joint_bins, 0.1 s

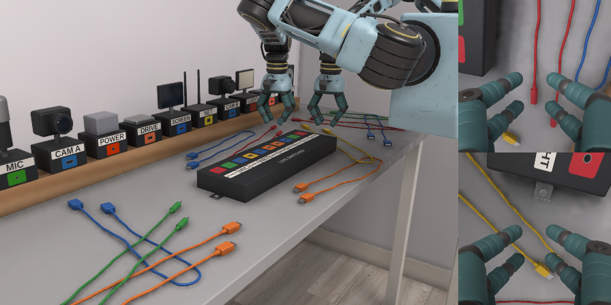R joints 130 19 -129 117 118 -56 54, 376 -62 64, 0 0 -100, 93 36 0, 24, tips 19 -20 131, 19 20 131, -19 20 131, -19 -20 131. L joints 112 13 -119 84 116 -68 -98, 494 25 62, 1 -3 -100, 94 35 0, 24, tips 19 20 131, 19 -20 131, -19 -20 131, -19 20 131. Torso joints 579. Base. Camera -287 977 369, 68 -66 -32, -70 -72 0

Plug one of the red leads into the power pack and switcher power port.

128 128 128 128 128 128 128 56 128 128 128 128 128 128 128 128 128 128 128 128 123 127 127 126 125 131 129 56 128 128 128 128 128 128 128 128 128 128 128 128 128 128 128 128
